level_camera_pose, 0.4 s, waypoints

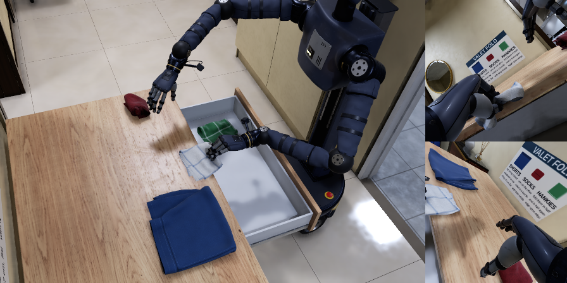R -118 1139 1220, -10 98 -18, -48 -21 -85, 96, tips 15 -12 123, 21 104 125, 4 106 126, -12 107 122, -28 104 102. L 71 1226 1043, -71 64 -29, 59 77 25, 0, tips 15 -35 125, 22 -51 126, 4 -50 126, -12 -48 122, -28 -88 110. Base. Camera 2046, 5 74 67, 100 -6 0
R471785555490598482452479415096t500500500i500500500m500500500r500500500l500500500 L518806511429564471559577525000t500500500i500500500m500500500r500500500l500500500 B500500500

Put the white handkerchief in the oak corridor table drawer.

Ri500502499l500500501 L515786512462591484584541535000t504465483i496521490m501510494r500501500l500499500
